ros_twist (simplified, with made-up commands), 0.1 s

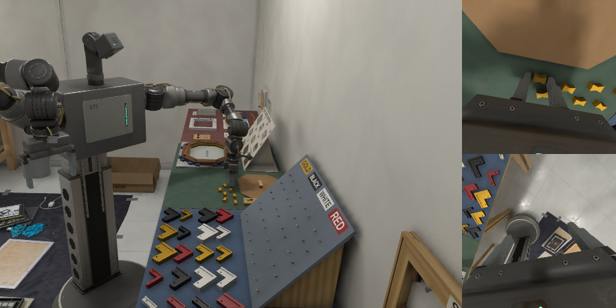R 450 -374 1171, 0 0 -100, 0 -100 0, 110. L 354 524 823, -1 0 -100, 70 -72 0, 33. Base. Camera 1445 -760 1643, -61 70 -37, 74 67 5

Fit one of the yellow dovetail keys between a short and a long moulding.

right_twist: {linear: {x: 0.000, y: 0.000, z: 0.000}, angular: {x: 0.00, y: 0.00, z: 0.00}}
right_gripper: {position: 0.110}
left_twist: {linear: {x: 0.000, y: 0.000, z: 0.000}, angular: {x: 0.00, y: 0.00, z: 0.00}}
left_gripper: {position: 0.020}
cmd_vel: {linear: {x: 0.000, y: 0.000}, angular: {z: 0.00}}
